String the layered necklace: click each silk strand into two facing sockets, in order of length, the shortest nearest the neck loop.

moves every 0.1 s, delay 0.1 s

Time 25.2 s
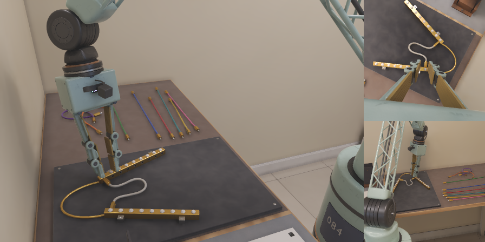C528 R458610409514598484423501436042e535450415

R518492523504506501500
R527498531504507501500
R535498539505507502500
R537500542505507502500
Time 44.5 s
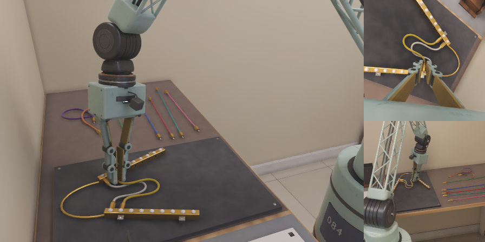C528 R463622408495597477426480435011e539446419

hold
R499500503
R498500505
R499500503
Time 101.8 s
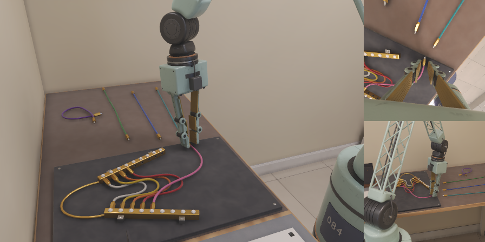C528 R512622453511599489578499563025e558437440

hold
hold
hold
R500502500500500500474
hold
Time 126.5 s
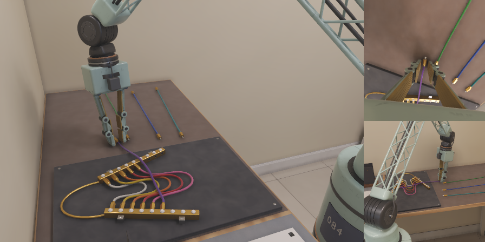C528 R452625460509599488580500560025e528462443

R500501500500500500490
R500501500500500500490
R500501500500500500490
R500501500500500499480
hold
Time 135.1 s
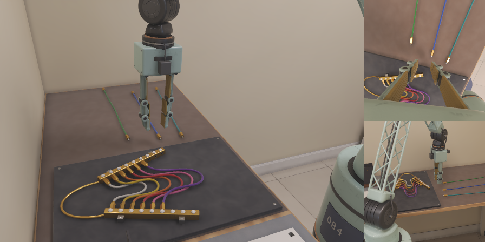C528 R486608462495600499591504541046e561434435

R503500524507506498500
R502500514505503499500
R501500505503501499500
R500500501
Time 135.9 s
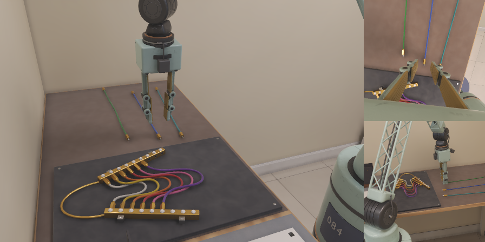C528 R486609469497600507593500536045e561435436

R500525502505500501500
R500532504506500502500
R500530503505500502500
R500523502503500502500
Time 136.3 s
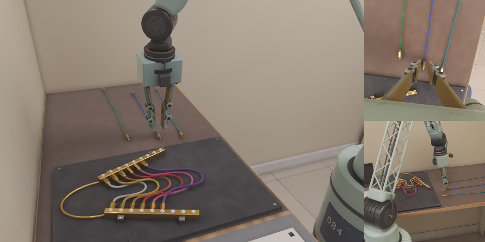C528 R486620470495599513593500536025e553439437

R499516502502500501500
R500513502
R500508501
hold
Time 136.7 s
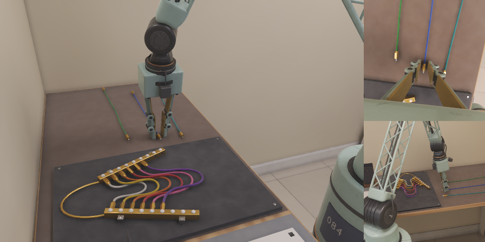C528 R486625471495599515593500536025e550442437

R500502500
hold
R500502500500500500490
R500502500500500500490
R500502500500500500490
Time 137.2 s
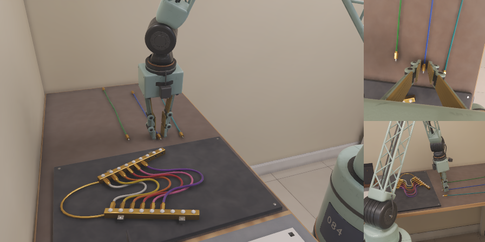C528 R486625471494599515593500536018e550442437

R500501500500500500485
hold
hold
R500499500
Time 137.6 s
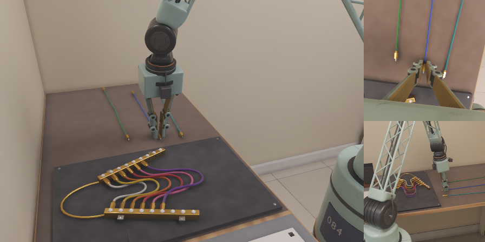C528 R486626471494599515593500536011e550442438

R500493499
R500485497
R501482492500502501500
R503485486500503501500
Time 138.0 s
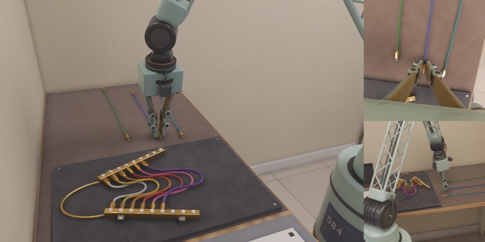C528 R486622470494599515593500536011e553439436

R505489474500504502500
R506490462500505503500
R508492451499507503500
R509491445499508503500
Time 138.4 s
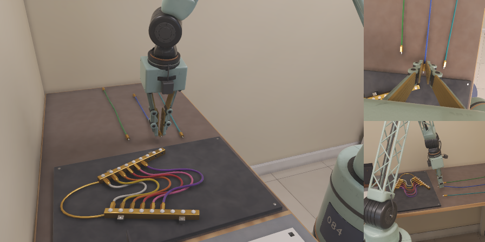C528 R488617458491598516595504530011e558434426

R510492442498508503500
R510492441497508504500
R510493442497508504500
R511492442497509504500
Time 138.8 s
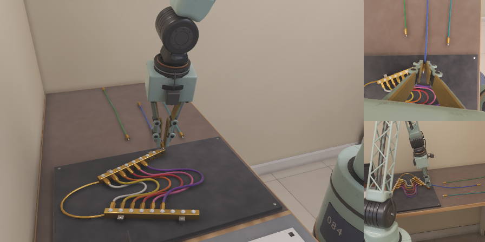C528 R493613435487598517598510518011e565429412

R511493442497508504500
R511494441497507503500
R511496441497506502500
R512499442497505501500
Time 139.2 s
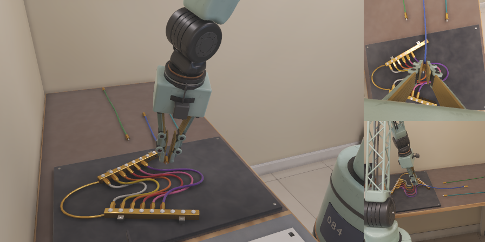C528 R497610411483597518598516507011e572426399

R512503449497504502500
R510509457497504502500
R507518471
R504524484
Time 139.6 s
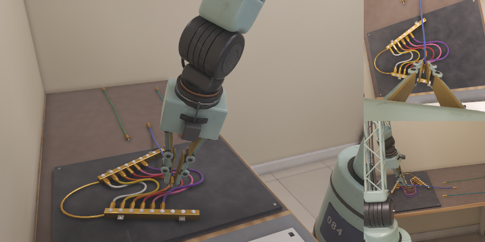C528 R502612392480596518598520500011e572427388

R501522494
R501514498
R500505500
hold
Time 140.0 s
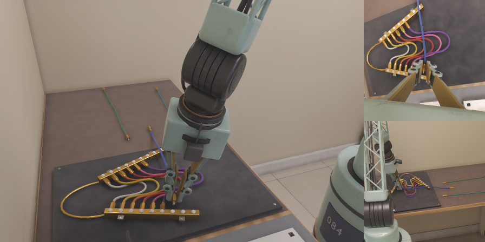C528 R503619389481597517598519500011e566430387

hold
hold
R499504499
R498507497499501500500
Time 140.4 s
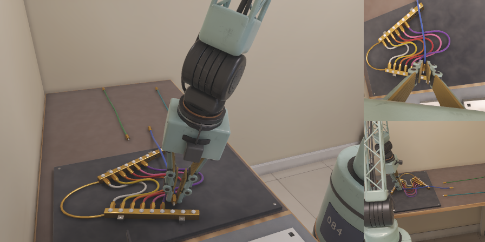C528 R503619389481597516598519500011e566430387

R498508496
R499504496
R499502496
R500501495
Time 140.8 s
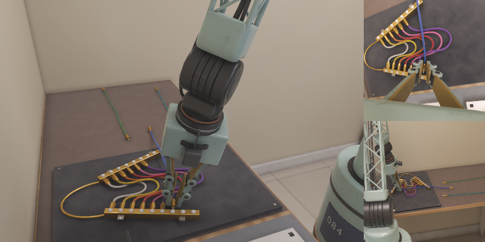C528 R502622387481597516598519499011e563431385

R500500492
R500500490
R499500488
R499501488
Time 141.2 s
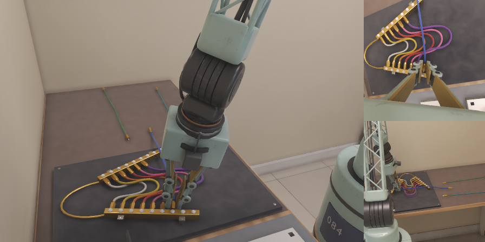C528 R502622385481597517598519499011e563431383

R499501491
R499501493
R499500498
R500500502
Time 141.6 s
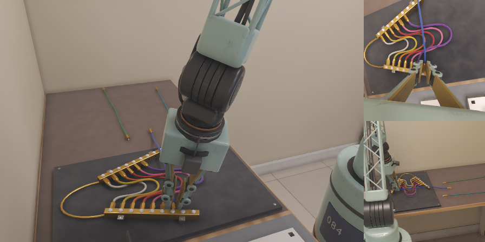C528 R502622384482597518598519499011e563432382

R500500503
hold
hold
R500500497
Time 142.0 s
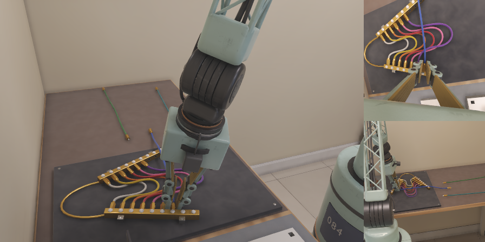C528 R502622384481597515598519499011e563431384

R500500494
R500500496
R500500499499499500510
R500500500498499500505
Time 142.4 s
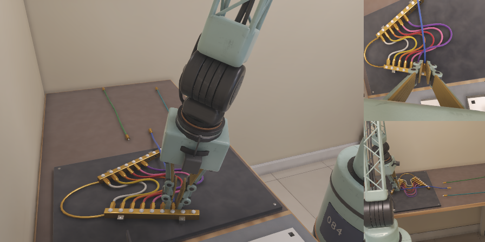C528 R502622384481597517598519499011e563432383

R500500500
hold
hold
hold
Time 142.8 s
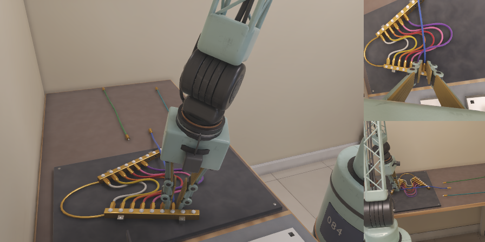C528 R502622384481597516598519499016e564431384

R499499500
R500493499
R502484498500500500530
R504473500499499499500
R504468506499498498500
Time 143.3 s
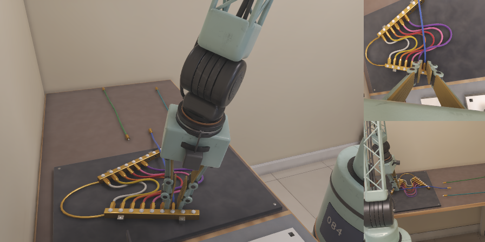C528 R503617384481597516598519500017e570428385

R499475519498497498500
R495487531497497497500
R490497545497496496500
R487499552497496496500
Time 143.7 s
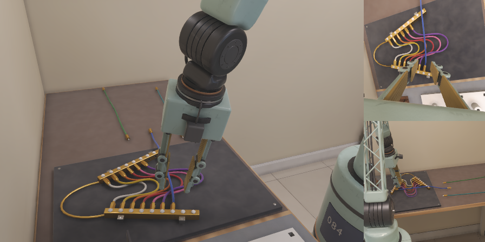C528 R502609392484598511599516503046e575425395

R486500556498496497500
R487500557498496497500
R487500557498495497500
R486500557499495497500
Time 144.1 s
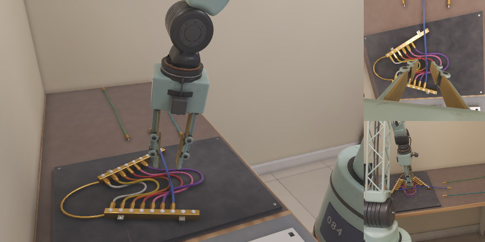C528 R496609415489599505599511509046e570427410

R486500557499496497500
R487500557499496497500
R487501557499496498500
R486501557499496498500
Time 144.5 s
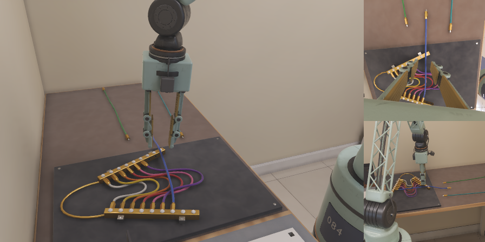C528 R490608438493600499599507515046e564431424

R486501557500495497500
R486501557499495497500
R487501556499496497500
R487501556499496497500
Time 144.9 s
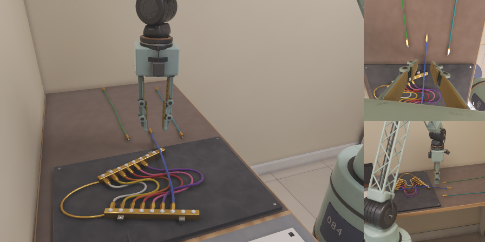C528 R483608461498600494598504521046e558437439

R488500550500496497500
R490501542500497498500
R493501528501498499500
R496501516501499500500
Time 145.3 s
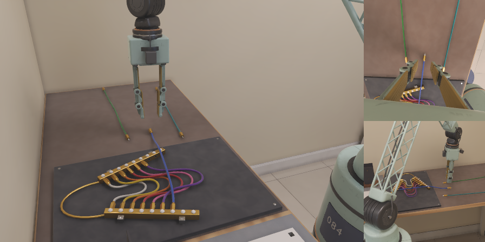C528 R478608480502600491597500526046e553443450

R498500505
hold
hold
hold
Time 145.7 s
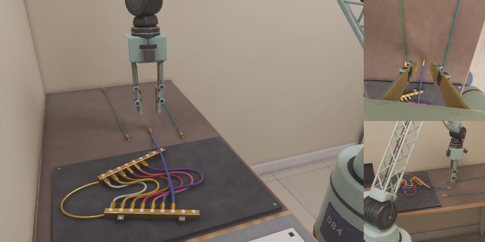C528 R477608482502600492596500526046e553444450

R501506497500499500479
R501513494499499499500
R501524489497499499500
R502530486496500499500
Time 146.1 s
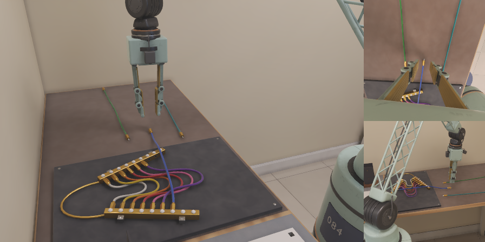C528 R478612481503600491596500527028e550446451

R502529488497500499500
R502523491498500500500
R501516495
R501513498
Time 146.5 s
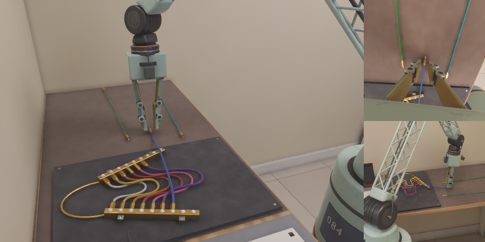C528 R479623476504599487596500527025e545450453

R500508499
R500503500500500500500
hold
hold
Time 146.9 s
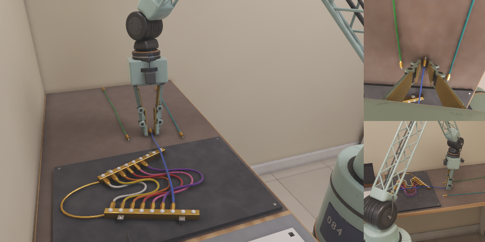C528 R479625476504599487596500528025e544451453

R500501500500500500490
R500501500500500500490
R500501500500500500490
R500501500500500500480
hold
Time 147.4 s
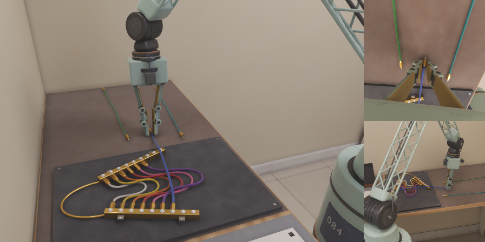C528 R479626476504599487596500528012e544451453

hold
hold
hold
R501496500500498500500
R502488499500496500500
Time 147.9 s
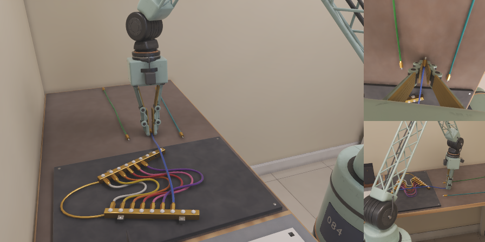C528 R479625476504599487596500528011e544451453

R505481498499494501500
R509480495499493501500
R515482492499491501500
R521483489500487501500
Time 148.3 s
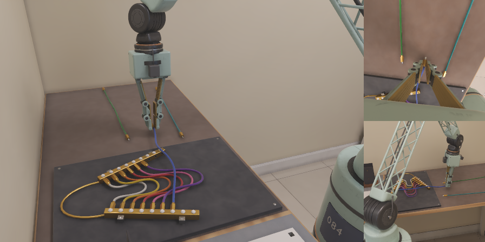C528 R482619475503599487593502536011e548447451

R530481486500484501500
R539477481499481501500
R545473477499480502500
R547472476499479501500
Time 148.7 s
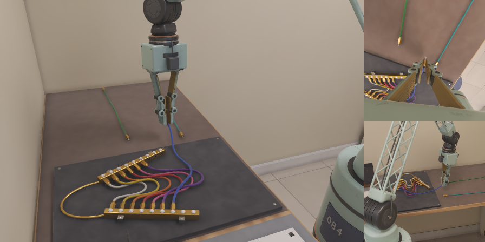C528 R497609467502599488580506560011e564435443

R548472476499479501500
R547472476498479500500
R546473475498477500500
R542475472498474500500
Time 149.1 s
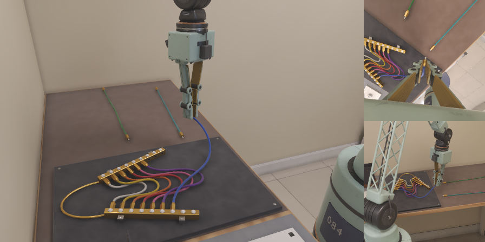C528 R517597458501599489558509581011e584423434

R533481471498476501500
R519489473498482501500
R501500473497492500500
R482510470495505499500
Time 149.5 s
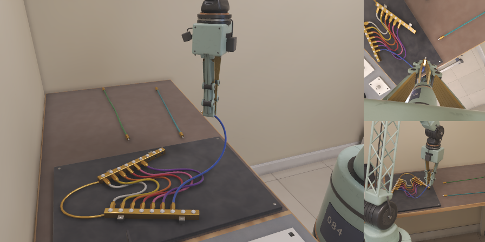C528 R526592446502599488535511593011e594418426

R467519470494513499500
R456525473494515501500
R452528476495514502500
R451529477496513503500
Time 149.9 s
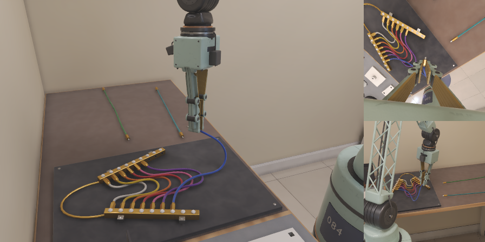C528 R511601435501598482551514585011e578424427

R453528479496513503500
R456526481496514503500
R464525486496514503500
R474525490496512502500
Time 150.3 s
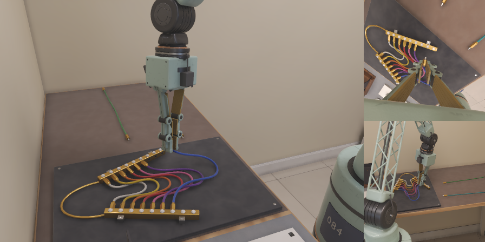C528 R494612427497598479566518573011e562433427

R484522496496510502500
R491515499497508502500
R496508501498505502500
hold
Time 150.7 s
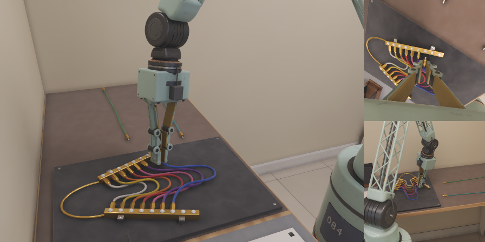C528 R490619426493597475573522565011e555437430

R500501500500501500500
hold
R499501500
R498502500
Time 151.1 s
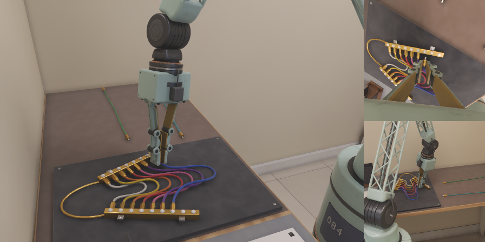C528 R490619426493597475573522564011e555437430

R496505500499500500500
R495507500
R496507501
R497504502
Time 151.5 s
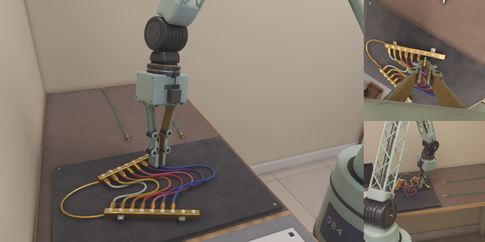C528 R488622426493596474573522564011e552439431

R496501503
R495500505
R494500507
R493500509
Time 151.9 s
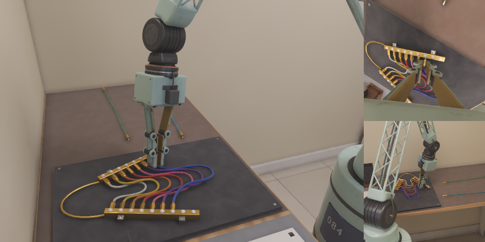C528 R487622427494596473573522564011e551440432

R490501511501501501500
R491501510
hold
R496500504
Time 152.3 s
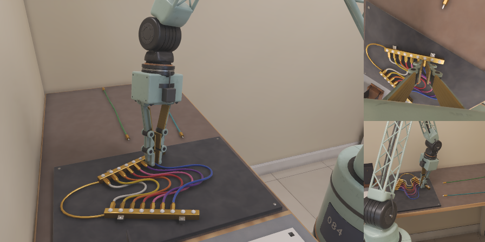C528 R486622428495596473573522564011e550441433

R500500500
R501500498
hold
hold
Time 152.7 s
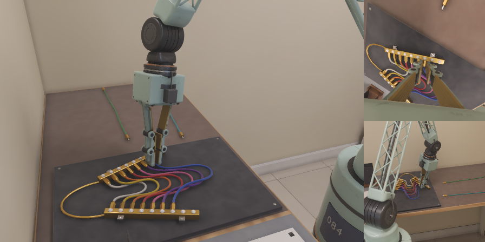C528 R486622428493596475574522564011e551440432

hold
hold
R498500503
R497500505
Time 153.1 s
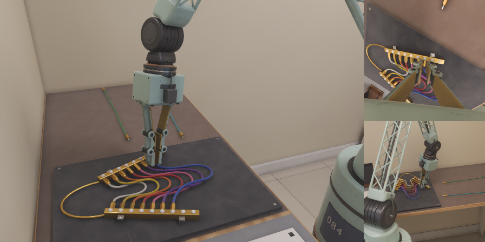C528 R486622428493596474574522564011e551440432

R497500503
R499500501501500501510
R499500500501500501505
hold
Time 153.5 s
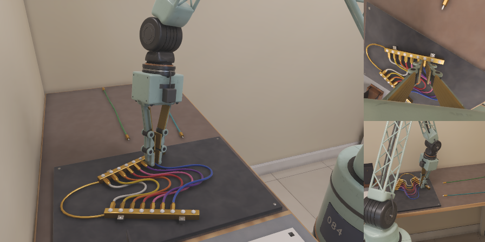C528 R486622429494596474573522564020e551440433

hold
hold
hold
R500499500
R500494502501501500500
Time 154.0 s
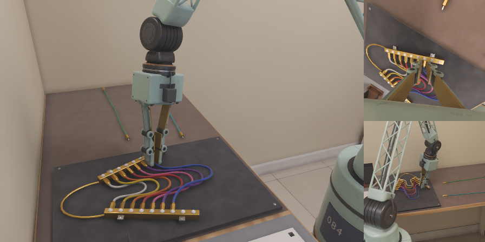C528 R486622429493596474573522564016e551440432

R501486505501502499530
R503475510502504499500
R506469515503505498500
R507474516503505498500
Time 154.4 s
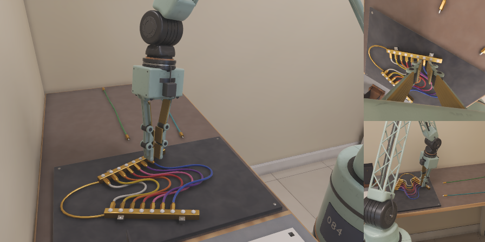C528 R486615431493597477576520562032e558435431

R506486517504505498500
R510495521505507498500
R515497529507510498500
R520498539509512497500
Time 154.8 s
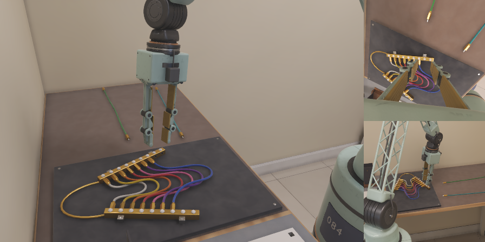C528 R489609438493598482581516557046e563432431

R522500547510514496500
R525500550510514496500
R525500551511514496500
R522499545510513496500
